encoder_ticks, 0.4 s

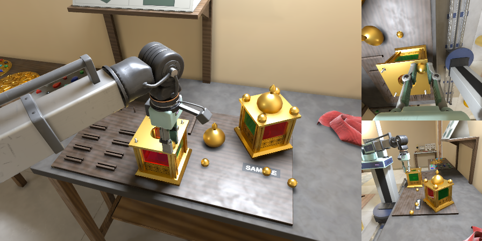R joints -54 94 107 107 0 -94 59, 442 546 175, 0 0 -100, -8 -100 0, 24. Torso joints 662. Camera 628 131 659, -26 70 -67, 95 30 -6
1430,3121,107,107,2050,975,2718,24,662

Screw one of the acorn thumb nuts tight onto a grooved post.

1430,3120,106,107,2049,978,3404,0,662
